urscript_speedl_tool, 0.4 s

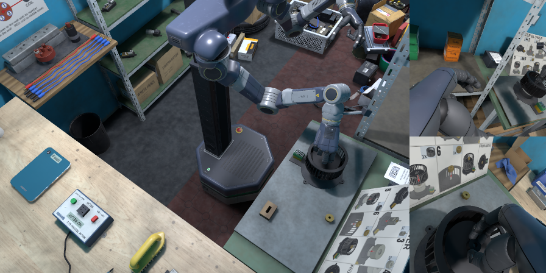R 342 1032 594, 3 100 -3, -30 -2 -95, 14, tips 14 32 124, 24 61 126, 6 62 125, -10 43 56, -22 42 51. L 480 903 1053, -50 57 -65, -79 -1 61, 80, tips 15 1 125, 24 -94 125, 6 -94 125, -10 -40 66, -21 -39 59. Base. Camera 2060, -8 82 57, 99 10 0

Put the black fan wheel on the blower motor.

speedl(in_tool([-0.001, 0.001, 0.024, 0.00, 0.00, 0.00]), a=5) # right
rq_move(255) # right
set_thumb([0.000, 0.000, 0.000]) # right
set_index([0.000, 0.000, 0.000]) # right
set_middle([0.000, 0.000, 0.000]) # right
set_ring([0.000, 0.000, 0.000]) # right
set_little([0.000, 0.000, 0.000]) # right
speedl(in_tool([0.000, 0.000, 0.000, 0.00, 0.00, 0.00]), a=5) # left
rq_move(42) # left
set_thumb([0.000, 0.000, 0.000]) # left
set_index([0.000, 0.000, 0.000]) # left
set_middle([0.000, 0.000, 0.000]) # left
set_ring([0.000, 0.000, 0.000]) # left
set_little([0.000, 0.000, 0.000]) # left
set_base([0.000, 0.000, 0.000])
